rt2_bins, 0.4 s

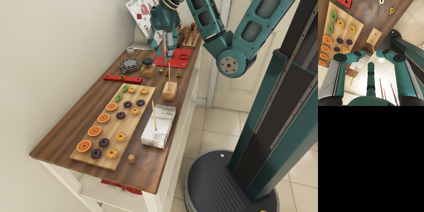R 269 -271 1053, 0 0 -100, -83 56 0, 32, tips 0 -25 152, 21 12 153, -21 12 153. Base. Camera 478 296 1356, -20 -70 -69, -94 34 -7

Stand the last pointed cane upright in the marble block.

0 125 130 108 128 128 134 200 128 128 128 128 128 128 128 128 128 128 128 128
